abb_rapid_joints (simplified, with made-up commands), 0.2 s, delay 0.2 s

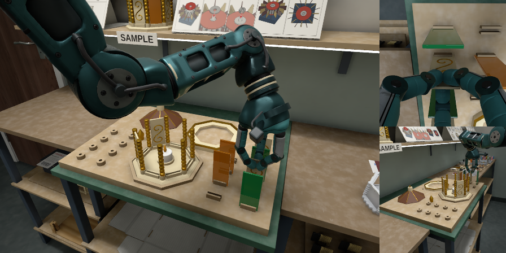R joints 55 20 80 -40 -96 -98, 260 -383 917, 0 0 -100, 80 60 0, 3, tips 0 -9 152, 7 4 152, -10 6 153. Torso joints 811. Base. Camera -156 -240 1242, 87 1 -49, 0 -100 -1
MoveAbsJ [55.2,20.0,80.0,-40.4,-96.5,-97.7], v10, fine, tool0;
g_MoveTo 2.9;
Set_thumb [0.0,-8.7,151.9];
Set_index [7.4,4.3,152.3];
Set_middle [-10.4,6.0,153.3];
Set_torso [811.2];
Set_base [0.0,0.0,0.0];

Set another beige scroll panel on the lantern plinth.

MoveAbsJ [54.5,18.8,87.9,-40.8,-100.0,-103.8], v200, fine, tool0;
g_MoveTo 0.0;
Set_thumb [0.0,-2.6,148.6];
Set_index [-0.3,-0.6,147.3];
Set_middle [0.6,-0.4,146.7];
Set_base [-0.1,0.0,0.0];
